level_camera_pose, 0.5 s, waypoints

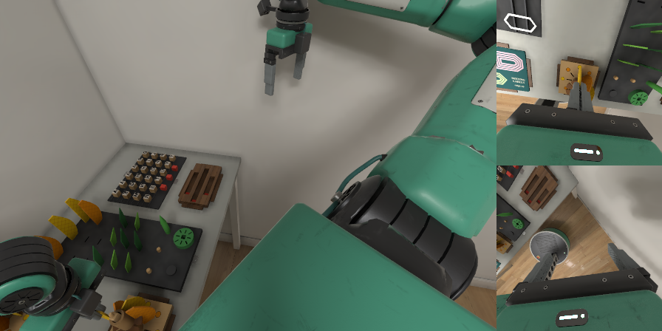R 91 252 546, 0 100 0, 67 0 74, 110. L -299 516 104, 0 100 0, 19 0 98, 2. Base. Camera 655, 0 71 70, 100 0 0
R523563387500600500567500574110 L425629276500600500519500598002 B500500500

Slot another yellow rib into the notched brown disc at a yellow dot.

L428629275500600500519500598000
